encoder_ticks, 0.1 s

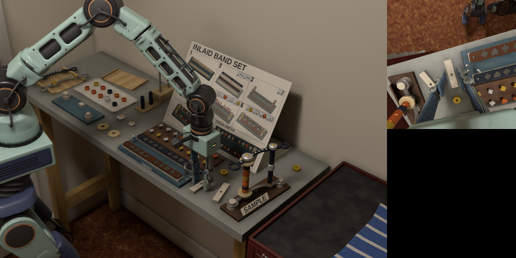R joints 23 47 -22 93 24 44 -67, 455 -336 26, 1 0 -100, -20 98 -1, 34. Torso joints 395. Base. Camera -276 -1412 1093, 45 69 -56, 84 -55 0
2305,2584,1793,3103,2316,2554,1283,34,395,0,0,2048

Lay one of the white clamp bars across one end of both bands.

2305,2583,1793,3103,2316,2554,1283,13,395,0,0,2048
